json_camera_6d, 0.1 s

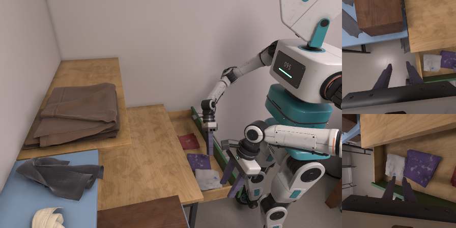R 210 210 1182, 4 100 -4, -11 4 99, 24. L 208 271 807, -22 84 50, -24 -54 80, 50. Base. Camera 1575, 3 -83 -55
{"right": {"position": [0.210, 0.210, 1.182], "rotation": [-0.994, 0.034, -0.108, -0.106, 0.041, 0.993], "gripper": 0.024}, "left": {"position": [0.208, 0.271, 0.807], "rotation": [-0.943, -0.059, -0.326, -0.243, -0.544, 0.803], "gripper": 0.050}, "base": [0.000, 0.000, 0.000]}

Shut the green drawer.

{"right": {"position": [0.212, 0.202, 1.182], "rotation": [-0.998, 0.021, -0.054, -0.053, 0.036, 0.998], "gripper": 0.024}, "left": {"position": [0.208, 0.271, 0.807], "rotation": [-0.943, -0.059, -0.326, -0.243, -0.544, 0.803], "gripper": 0.050}, "base": [0.000, 0.000, 0.000]}
